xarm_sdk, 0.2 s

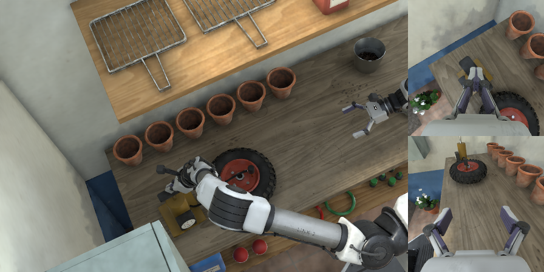R 549 -14 159, 19 91 -38, 98 -21 0, 96. L 575 659 233, 35 51 -79, 82 -57 0, 0. Camera -211 632 1750, 52 -9 -85, -40 -91 -15
right.set_servo_cartesian([549.1, -14.2, 159.3, 179.8, -67.9, 78.3])
right.set_gripper_position(850)
left.set_servo_cartesian([574.9, 658.6, 233.2, -179.8, -38.0, 54.9])
left.set_gripper_position(0)

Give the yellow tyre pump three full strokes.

right.set_servo_cartesian([549.1, -14.1, 159.3, 179.8, -67.9, 78.2])
left.set_servo_cartesian([572.2, 655.4, 277.6, -179.8, -38.1, 55.0])
